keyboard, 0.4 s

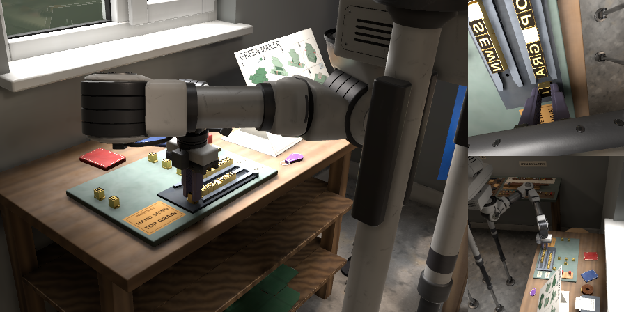R -76 571 985, 0 100 0, 76 0 -65, 17. Base. Camera 618, 1 44 90, 100 -3 0

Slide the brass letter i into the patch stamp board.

> d13 r1 w14 x17
